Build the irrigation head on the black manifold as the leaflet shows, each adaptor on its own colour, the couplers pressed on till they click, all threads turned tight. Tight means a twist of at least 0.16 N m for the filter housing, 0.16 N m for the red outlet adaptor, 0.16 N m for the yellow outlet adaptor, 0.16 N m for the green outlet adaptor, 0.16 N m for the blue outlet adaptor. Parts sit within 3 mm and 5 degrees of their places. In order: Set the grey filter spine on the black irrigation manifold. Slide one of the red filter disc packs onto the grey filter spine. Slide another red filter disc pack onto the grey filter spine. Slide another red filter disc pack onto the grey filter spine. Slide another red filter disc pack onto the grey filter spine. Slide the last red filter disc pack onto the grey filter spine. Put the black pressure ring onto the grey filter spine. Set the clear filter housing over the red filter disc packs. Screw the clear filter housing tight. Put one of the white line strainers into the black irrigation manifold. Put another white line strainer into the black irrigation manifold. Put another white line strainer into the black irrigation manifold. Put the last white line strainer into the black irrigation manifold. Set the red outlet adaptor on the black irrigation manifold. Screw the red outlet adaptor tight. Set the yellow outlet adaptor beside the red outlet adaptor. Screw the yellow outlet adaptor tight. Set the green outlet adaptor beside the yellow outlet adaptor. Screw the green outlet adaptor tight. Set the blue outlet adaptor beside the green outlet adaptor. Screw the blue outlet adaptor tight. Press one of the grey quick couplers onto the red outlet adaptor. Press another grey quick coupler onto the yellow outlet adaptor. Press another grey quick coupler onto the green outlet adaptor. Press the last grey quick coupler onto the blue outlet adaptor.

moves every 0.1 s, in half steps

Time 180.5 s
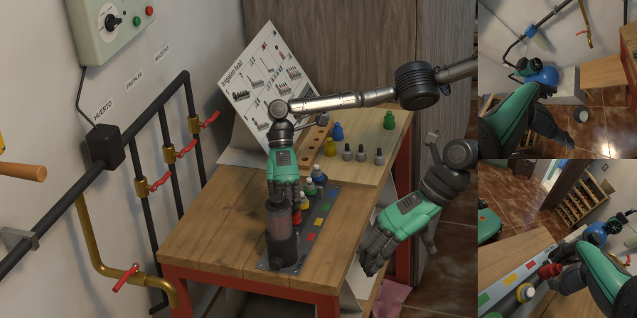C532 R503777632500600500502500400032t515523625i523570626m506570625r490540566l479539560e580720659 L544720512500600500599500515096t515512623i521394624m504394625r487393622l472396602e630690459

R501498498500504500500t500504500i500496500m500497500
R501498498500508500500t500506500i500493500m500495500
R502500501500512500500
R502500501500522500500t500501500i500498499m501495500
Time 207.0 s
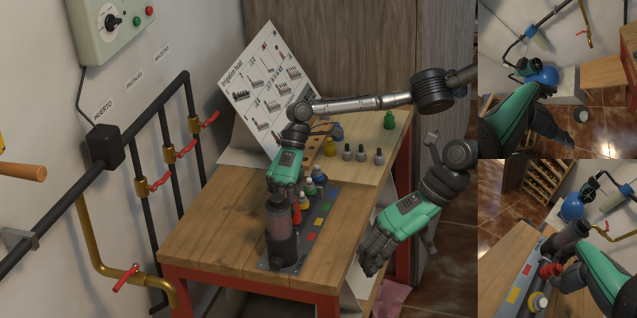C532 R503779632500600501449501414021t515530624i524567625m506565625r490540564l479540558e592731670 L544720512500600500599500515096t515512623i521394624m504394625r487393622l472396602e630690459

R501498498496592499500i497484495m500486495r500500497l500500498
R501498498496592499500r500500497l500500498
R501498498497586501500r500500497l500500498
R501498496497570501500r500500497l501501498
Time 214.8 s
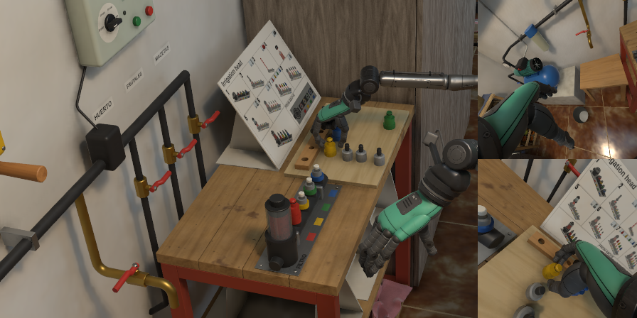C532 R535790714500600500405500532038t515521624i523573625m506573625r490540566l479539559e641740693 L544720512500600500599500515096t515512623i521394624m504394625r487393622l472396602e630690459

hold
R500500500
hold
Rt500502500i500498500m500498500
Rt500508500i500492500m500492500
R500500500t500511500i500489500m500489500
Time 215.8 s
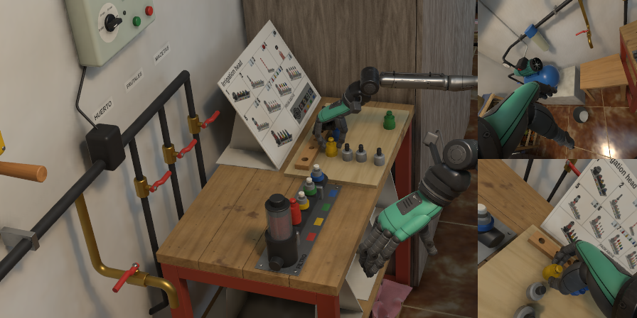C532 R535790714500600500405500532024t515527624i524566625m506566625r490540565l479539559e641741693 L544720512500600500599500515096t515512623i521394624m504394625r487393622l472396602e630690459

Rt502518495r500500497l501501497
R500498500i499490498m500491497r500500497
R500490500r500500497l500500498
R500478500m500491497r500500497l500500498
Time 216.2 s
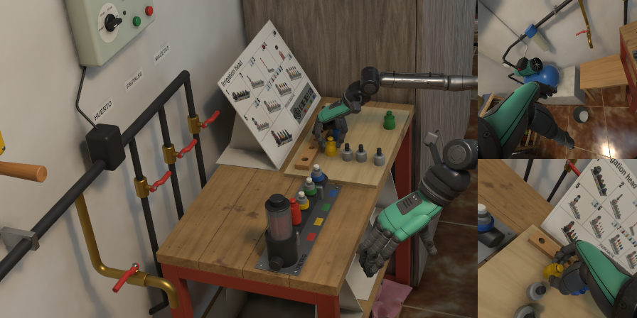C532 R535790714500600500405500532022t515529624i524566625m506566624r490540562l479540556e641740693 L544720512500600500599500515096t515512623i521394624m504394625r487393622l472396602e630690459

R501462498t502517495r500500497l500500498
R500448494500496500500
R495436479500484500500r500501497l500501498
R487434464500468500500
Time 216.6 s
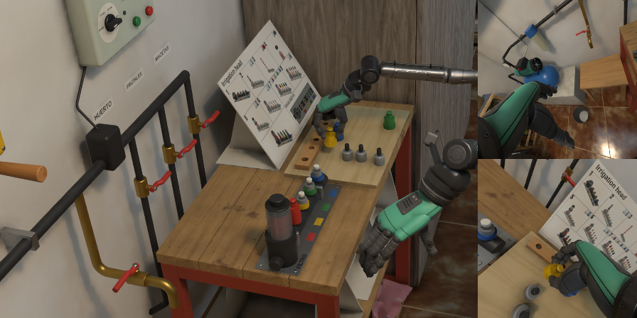C532 R535780712500600500404500528022t515529624i524565625m506565624r490540558l479540553e641738695 L544720512500600500599500515096t515512623i521394624m504394625r487393622l472396602e630690459

R479442446500454500500
R475458432500444500500r499501499l500501498
R471472424500440500500
R470482422500438500500
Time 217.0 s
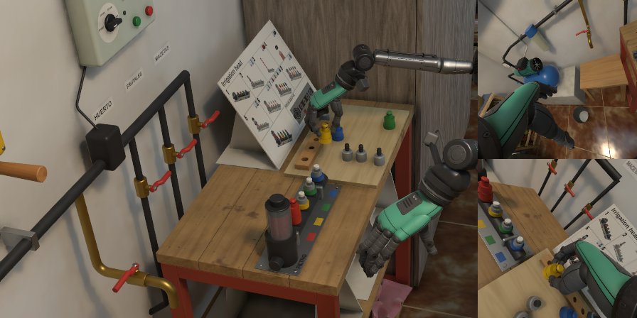C532 R529770699501600500400501491022t515529624i524565625m506565624r490541557l478541551e635733699 L544720512500600500599500515096t515512623i521394624m504394625r487393622l472396602e630690459

R469488419500438500500r500502499
R470490417500438500500
R470490417499440502500
R470490417499440502500
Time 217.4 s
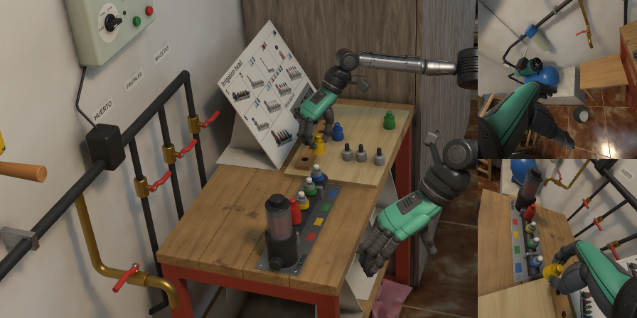C532 R523768683501600500414501449022t515529624i524565625m506565624r490543556l478542551e624732696 L544720512500600500599500515096t515512623i521394624m504394625r487393622l472396602e630690459

R469490419500440500500
R469490419500438500500
R469490419501438503500
R471492418501440503500
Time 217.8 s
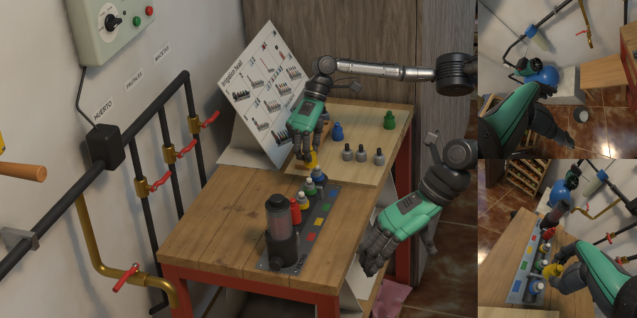C532 R518767668501600500439500420022t515529624i524565625m506565624r490543556l478542551e609731689 L544720512500600500599500515096t515512623i521394624m504394625r487393622l472396602e630690459

R471494418500440500500
R470496422500442500500
R474502434500450500500
R480510448502460501500
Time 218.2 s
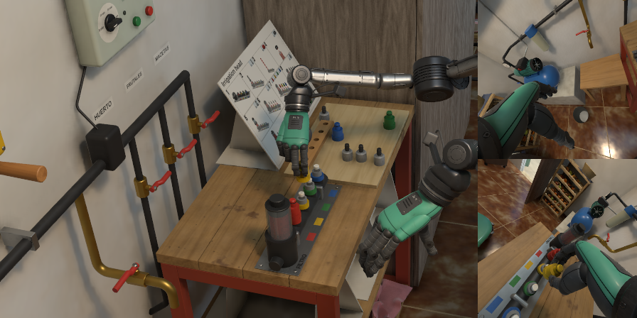C532 R511766650501600500481500402022t515529624i524565625m506565624r490543556l478542551e593726677 L544720512500600500599500515096t515512623i521394624m504394625r487393622l472396602e630690459

R489516471502478501500
R496516488
R501512498500500500500
hold
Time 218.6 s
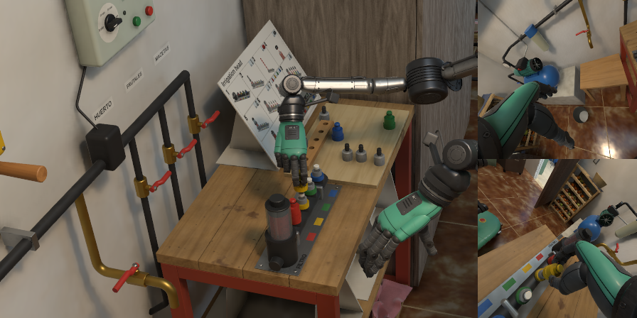C532 R509769646501600500491500400022t515529624i524565625m506565624r490543556l478542551e589725673 L544720512500600500599500515096t515512623i521394624m504394625r487393622l472396602e630690459

hold
hold
R501506498
R501514498
R501518498
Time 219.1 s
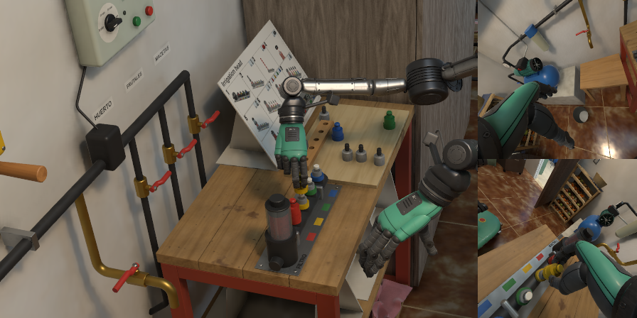C532 R509771646501600500491500400022t515529624i524565625m506565624r490543556l478542551e589725673 L544720512500600500599500515096t515512623i521394624m504394625r487393622l472396602e630690459

R500516500i498491497m500493498
R500518500
R500522500
R500520500
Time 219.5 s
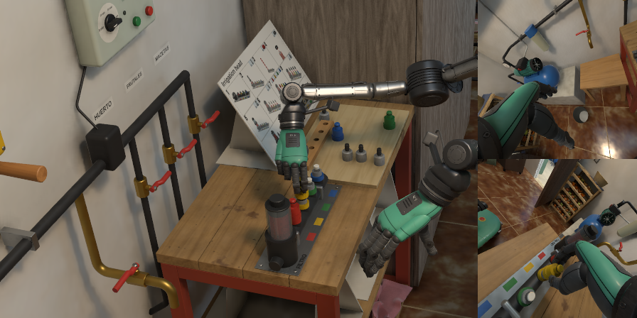C532 R510774646501600500491500400022t515529624i523565625m506565625r490543556l478542551e589726672 L544720512500600500599500515096t515512623i521394624m504394625r487393622l472396602e630690459

R500516500
R500510500
R500504500t501511497i499494498m500495499
hold
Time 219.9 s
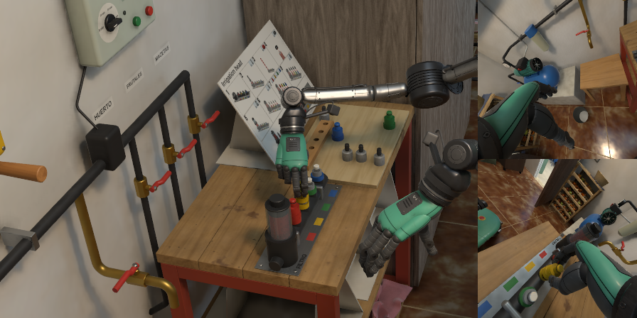C532 R510777646501600500491500400022t515528624i523565625m506566625r490543556l478542551e589726671 L544720512500600500599500515096t515512623i521394624m504394625r487393622l472396602e630690459

hold
R500500500499516502500t501513496
R501498503499538502500
R501498503498570499500t501514496i499493498m500495498
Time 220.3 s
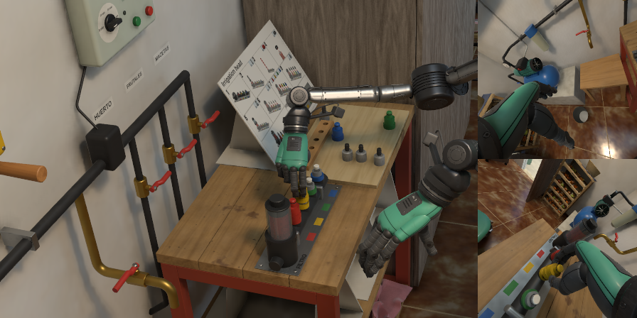C532 R510777646500600500474500403022t515528624i523566625m507566625r490543556l478542551e593729674 L544721512500600500599500515096t515512623i521394624m504394625r487393622l472396602e630690459

R499500502496598499500t501515496i499492498m500494498
R500500500498612499500m499493497
R502498501498614499500t501518495i499490498m499492497
R500500500496614501500i498490497m499491497
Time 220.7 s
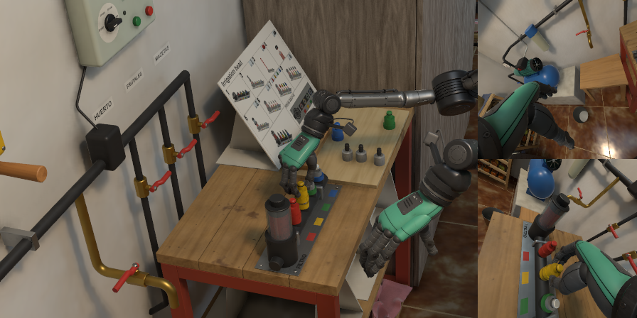C532 R510777646501600501413501450022t515529624i524566625m506566625r490543556l478542551e607739680 L544720512500600500599500515096t515512623i521394624m504394625r487393622l472396602e630690459

R500500500496616501500
R500500500498616499500t502518494
R497500501499616497500
R497500501499616497500
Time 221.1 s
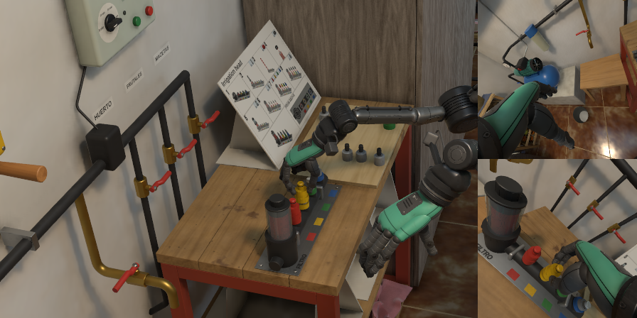C532 R509777646500600499405501530022t515528624i523565625m506565625r490543556l478542551e611746671 L544720512500600500599500515096t515512623i521394624m504394625r487393622l472396602e630690459

R499500502499616497500
R499500502501616498500
R499502502501618498500e432474421
R499502504499618497500
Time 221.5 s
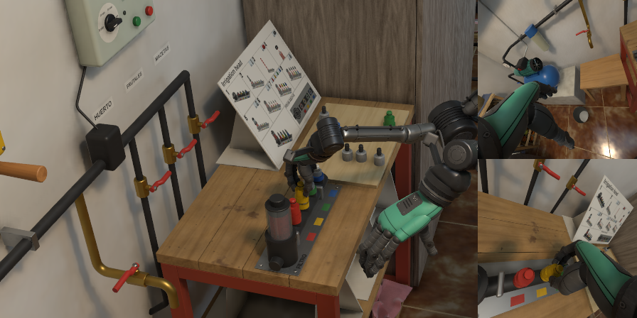C532 R509777646499600499458500591022t514528624i523564625m506564625r490543556l478542551e601746654 L544721512500600500599500515096t515512623i521394624m504394625r487393622l472396602e630690459

R501500504499610497500
R501500503501570496500
R501500503501528496500t503521494i499493498m500494498
hold
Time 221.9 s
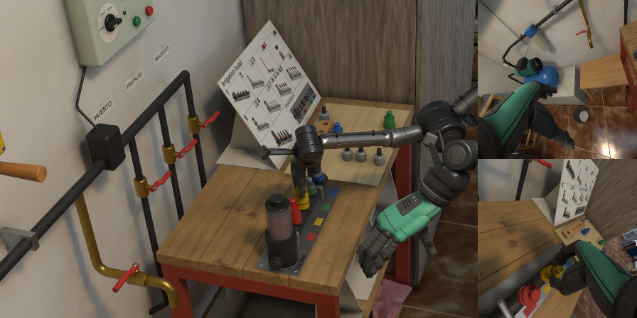C532 R509777646500600500498500600022t514527624i523564624m506564624r490543556l478542551e591739643 L543721512500600500599500515096t515512623i521394624m504394625r487393622l472396602e630690459

hold
R503500499500496500500t502516496i499495499m500495499
R503498497500492500500t500506499i500498500m500498500
R503498499501488498500t500499500i500500499m500500499
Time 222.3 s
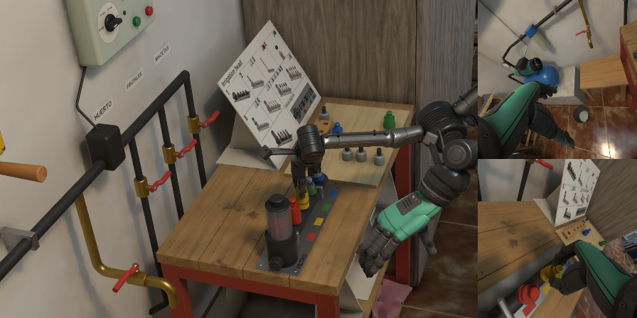C532 R510777645499600500495500600023t515527624i523565625m506565625r490543556l478542551e592740643 L543721512500600500599500515096t515512623i521394624m504394625r487393622l472396602e630690459

R503500499499476497500t499498500i500500499m500501499
R500500500498442499500t499498500i500501500m500502500
R499498502498406499500t499498500i500502500m500502500e553536578
R499498502498386499500t499498500m500502500
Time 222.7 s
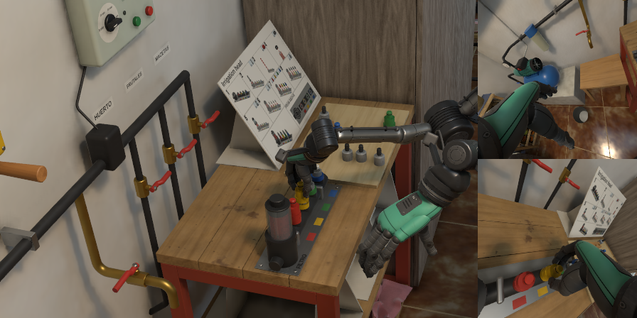C532 R509777646502600499450502586028t514524624i523567625m506567625r490543556l478542551e598744652 L544721512500600500599500515096t515512623i521394624m504394625r487393622l472396602e630690459

R500498500498382499500t500498500m500502500
R500498500498382499500t500499500r500499501l500499501
R500498500500382500500i500501500m500502500r500498504l500499503e537486589
R499498502500382500500t501500500r500499504
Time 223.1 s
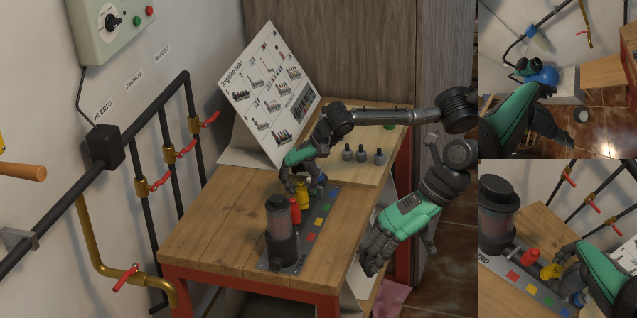C532 R509777646505600500402504520031t514523624i523568625m506569625r490542558l478541552e608745670 L544720512500600500599500515096t515512623i521394624m504394625r487393622l472396602e630690459

R499498502499382502500r500499503l501498503
R497498503499382504500i500501500r500500502l501499504
R497498503499382504500i500501501r500500502
R497496503499384504500m500500501r500500502l500500503
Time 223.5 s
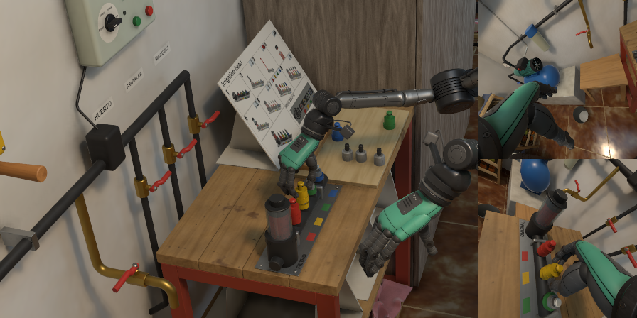C532 R509778646503600503420504440032t515523624i523570625m506570625r490541561l479539557e607738680 L544720512500600500599500515096t515512623i521394624m504394625r487393622l472396602e630690459

R497498501497384503500r500500502
R498498499495382502500r500500502l500500502
R498498499495388502500r500500502
R499494497496428501500r500500502l501500502
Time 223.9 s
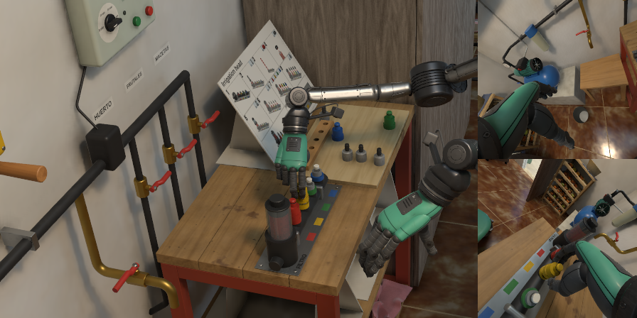C532 R509778646500600500487500401032t515523624i523570626m506570626r490541564l478539559e593728675 L544720512500600500599500515096t515512623i521394624m504394625r487393622l472396602e630690459

R501496498498472499500
Rr500499501
Rr500499501
Rt500502500i500497500m500497500r500499501
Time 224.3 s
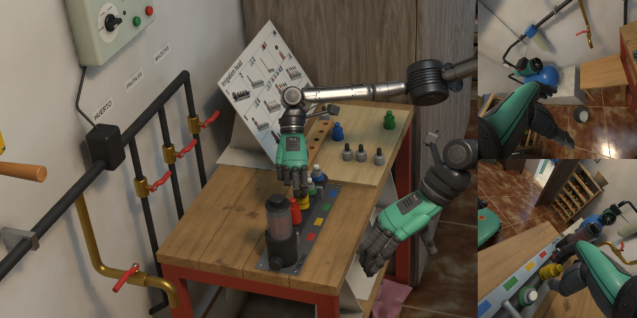C532 R509777646500600500492500400032t515523624i523570626m506570626r490540565l479539560e589726672 L544720512500600500599500515096t515512623i521394624m504394625r487393622l472396602e630690459

R500500500500504500500t500508500i500494500m500494500
R500500500500508500500t500510500
R500498500500512500500t500504500i500500499m500494499
R500498500500522500500t501503499i500496499m500497499l500500499
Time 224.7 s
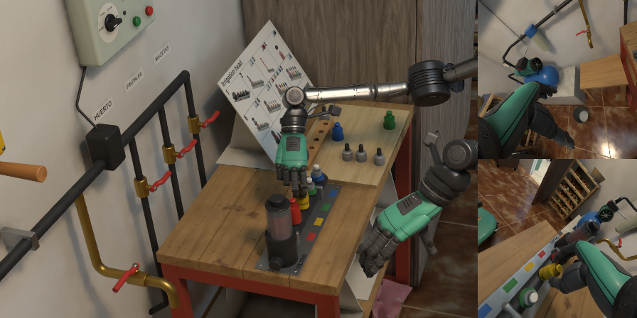C532 R509777646500600500485500401024t514527625i524568626m506565626r490540566l479539560e591727673 L544720512500600500599500515096t515512623i521394624m504394625r487393622l472396602e630690459

R499500502498558499500t502512496i499492498m500494497r500500498l500500498
R501500503498594499500t502515496i499490498m500494497r500500497l500500497
R504498501498614499500t502515495m500494497
R504498499497618501500t503516495i498490497m500493497r500500497l501500497e573544521
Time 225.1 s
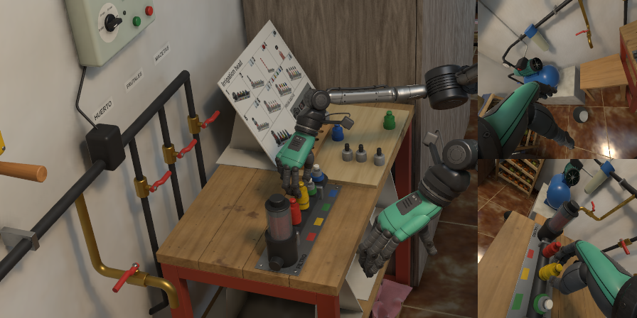C532 R509778646501600501428501431021t513529624i524566626m506565625r490540563l479539557e603735681 L544720512500600500599500515096t515512623i521394624m504394625r487393622l472396602e630690459

R503498497497616501500t504518495i498489497m500492497r500500497
R501498496497616501500t505519494i498488496m499491496l501501498
R501498496498618499500r500500497l500500498
R501498496498618499500m499492497l500500498
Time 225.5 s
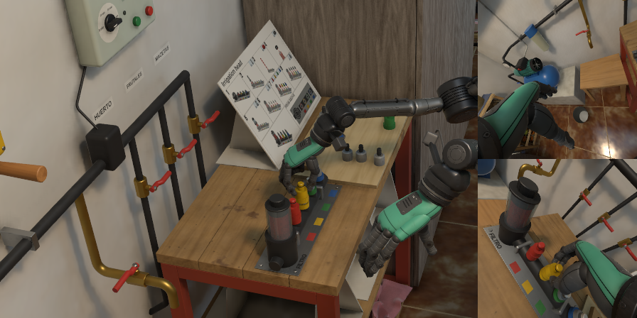C532 R509778646501600499400501507020t513529624i524566625m506563624r490540560l479540554e611743677 L544720512500600500599500515096t515512623i521394624m504394625r487393622l472396602e630690459

R501498496498618499500
R499498496500618500500i498489497r500501498l500501498
R499498496501620498500
R499498496501620498500
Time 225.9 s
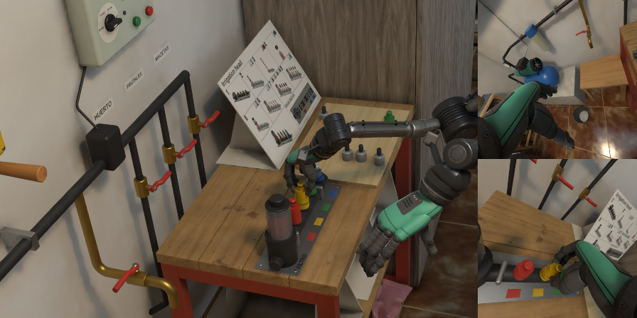C532 R510778646500600499439501579020t513529624i524565625m505563624r491541557l479540552e605747659 L544720512500600500599500515096t515512623i521394624m504394625r487393622l472396602e630690459

R499498497499620497500t506520494m500494498r499501499l500501499
R499498497499610497500e428450416
R499498496501572496500
Rr500501499l500501499
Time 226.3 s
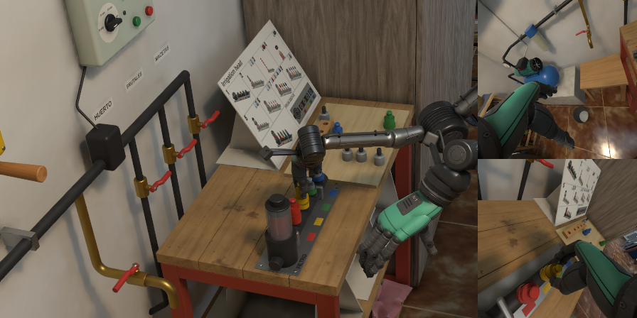C532 R510778645500600500498500600020t513529624i524565625m505563625r490541557l478541551e592740643 L544721512500600500599500515096t515512623i521394624m504394625r487393622l472396602e630690459

hold
hold
R498498499500496500500t505515496i499492498m500495498r500501500
R498498499498492499500t501505499i500497500m500498500r499500500
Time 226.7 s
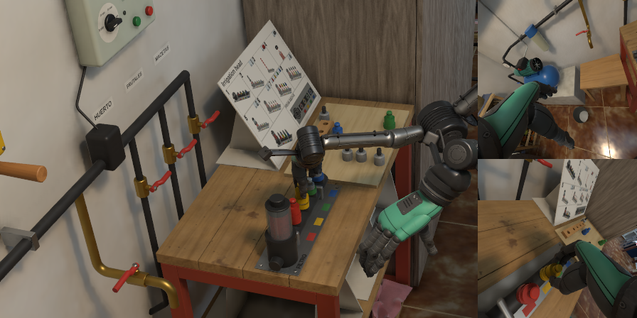C532 R510778645500600500496500600021t514528624i524566625m505563625r490542556l478542551e592739643 L544720512500600500599500515096t515512623i521394624m504394625r487393622l472396602e630690459

R498498499498488499500t500499500i500501500m500501500r500499500
R498498499498478499500t500499500i500501500r500499500
R498498499498442499500t500499500i500502500m500502500
R497498501498404499500t500498500i500502500m500503500
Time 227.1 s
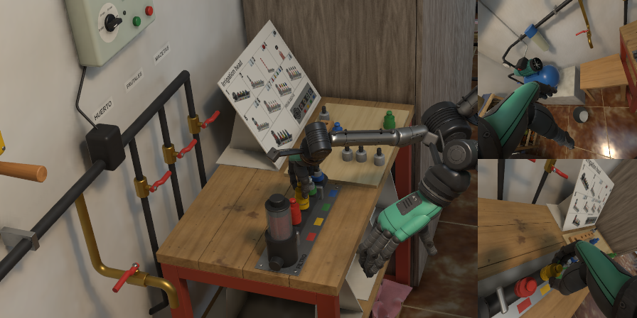C532 R510778645500600499477501597025t513526624i524568626m505565625r490541556l478542551e595742647 L544720512500600500599500515096t515512623i521394624m504394625r487393622l472396602e630690459

R499498502498386499500t500497500i500503500m500504500e559532591
R500500500501382498500i500502499
R500500500501382498500i500500499
R499498502500382500500t501499500m501501500r500499502l500499501
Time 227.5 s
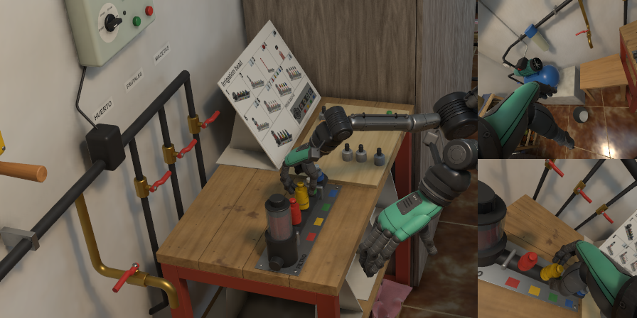C532 R509778645504600499408504539031t513524624i524570625m505569625r490541556l478542551e606747665 L544720512500600500599500515096t515512623i521394624m504394625r487393622l472396602e630690459

R499498502499382502500i500500501m501501500r500499506l501498505
R499498502499384502500t501500500m501501500r500499505l500498504
R499498504499384502500t501500500l501498506
R499498504499384502500m500501500r500501504
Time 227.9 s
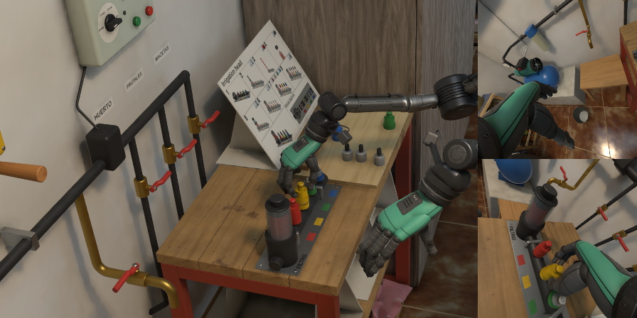C532 R509778646504600503409504458032t515523624i524570626m506570625r490540561l478539556e608741678 L544720512500600500599500515096t515512623i521394624m504394625r487393622l472396602e630690459

R499500504499384504500l501500504
R499500502497384503500l500500502
R497498501497382503500r500500502
R498498499497390501500
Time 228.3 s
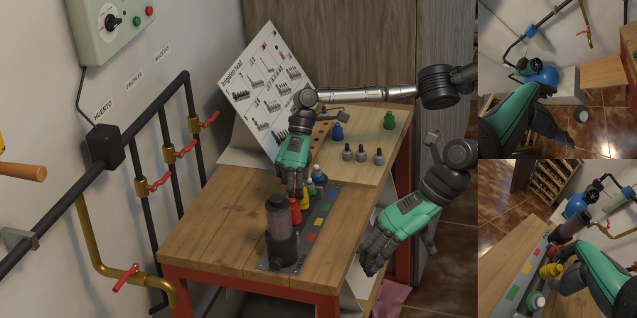C532 R509778646500600502470501405032t515523624i524570626m506570625r490541565l478539559e597732677 L544720512500600500599500515096t515512623i521394624m504394625r487393622l472396602e630690459

R501496498496428501500r500499501
hold
hold
hold
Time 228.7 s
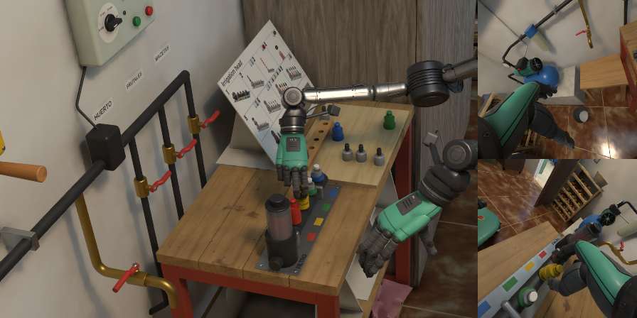C532 R509778646500600499491499400032t515523624i524570626m506570625r490540566l478539559e590726672 L544721512500600500599500515096t515512623i521394624m504394625r487393622l472396602e630690459

R499500502500502500500t500503500i500496500m500497500
R498500499501506498500t500508500i500494500m500492500
R500500500501514498500t500507500i500493499m500493500
R500498500500524500500t500501500i500498499m500495500
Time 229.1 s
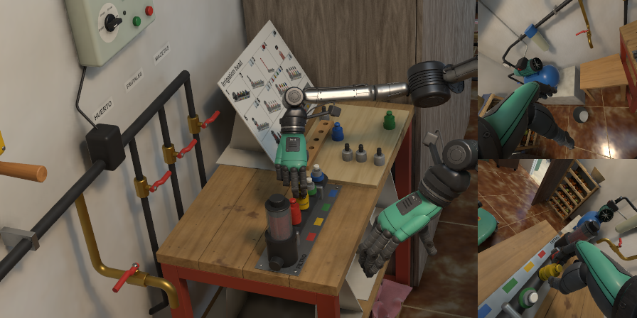C532 R509778646501600500485500401024t514527625i524566626m506565626r490540566l478539559e590727673 L543721512500600500599500515096t515512623i521394624m504394625r487393622l472396602e630690459

R501500503500558500500t501505499i499496499m500499499
R501500503498594499500t502513496i498492498m500495497r500500498l501500498
R504500501498612499500t503521494i498488497m500492496r500500497
R502498501497616501500t503522493i498487496m500490496l501501497
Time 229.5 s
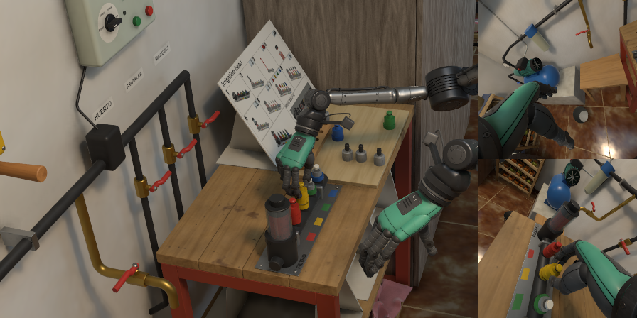C532 R509778646501600501428501431022t514528624i524566626m506565625r490540564l479539557e603735680 L544720512500600500599500515096t515512623i521394624m504394625r487393622l472396602e630690459

R503498499497618501500r500500497e555542500
R501498496496618501500m499490496r500500497l501500498
R501498496497618501500l500500498
R501500498498618499500r500500497l500500498
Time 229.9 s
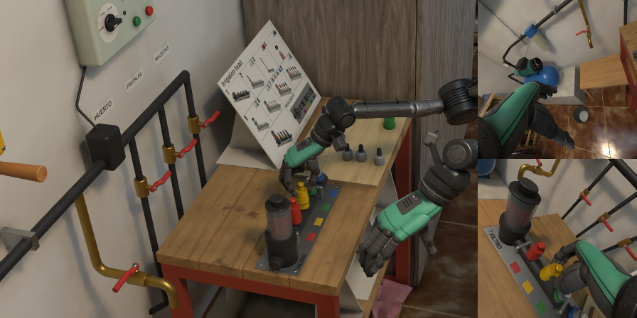C532 R510778646500600500400500507021t513529624i524565626m506565625r490540561l479540555e611744676 L544720512500600500599500515096t515512623i521394624m504394625r487393622l472396602e630690459

R501500498498618499500
R499500497499618497500t505520494r500501497l500501498
R499500497501618498500
R499500497501618498500
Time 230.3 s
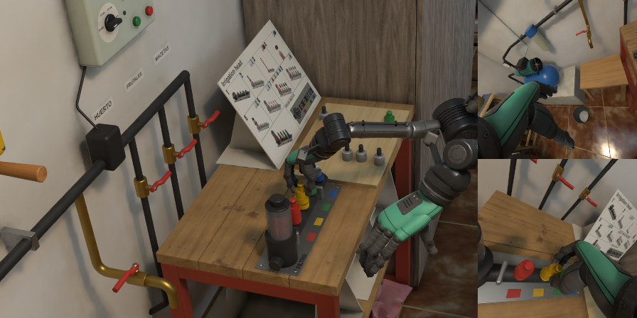C532 R510778646500600499439501579021t514528624i524565625m506564624r490541558l479541552e605747659 L544720512500600500599500515096t515512623i521394624m504394625r487393622l472396602e630690459

R499500497501620498500t505521493m500491497r499501498l500501498e427462405
R499500497499612496500
R499500496501572496500
Rt506522493i498490497m500492497r500502499
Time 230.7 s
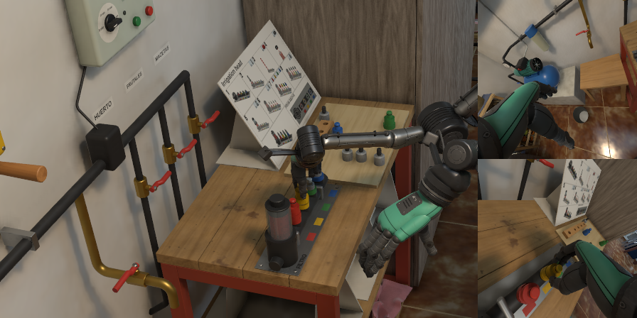C532 R510778645500600500497500600021t514528624i524564625m506564625r490542556l478541551e592740643 L544721512500600500599500515096t515512623i521394624m504394625r487393622l472396602e630690459

hold
R501498498500500500500
hold
hold
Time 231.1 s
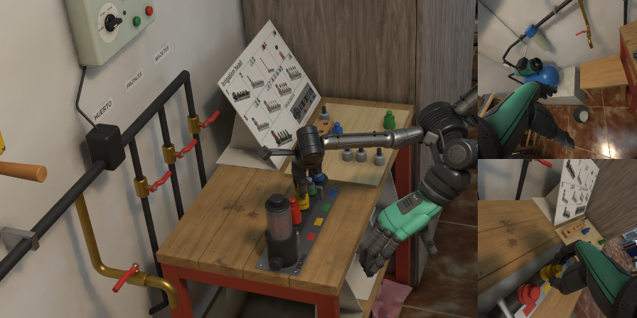C532 R510778645500600500498500600021t515528624i524565625m506564625r490543556l478541551e592739642 L544720512500600500599500515096t515512623i521394624m504394625r487393622l472396602e630690459

R499500497501496498500t503516496i499491498m500493498
R499500497500492500500t501505499i500497499m500498499
R498500499500488500500t500499500i500501500m500501500
R498500499498476499500t500499500i500501500m500501500
